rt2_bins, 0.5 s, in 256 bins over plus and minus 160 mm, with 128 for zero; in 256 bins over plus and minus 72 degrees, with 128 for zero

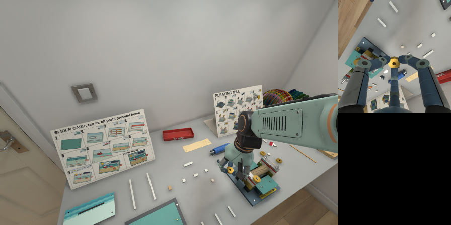R 314 -73 168, 1 0 -100, 85 53 1, 21, tips 0 -19 146, 16 8 146, -16 8 146. Base. Camera 62 202 668, 79 -8 -60, -10 -100 0

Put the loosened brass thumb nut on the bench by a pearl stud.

0 120 163 97 129 129 37 244 128 128 128 128 128 128 128 128 128 128 128 128
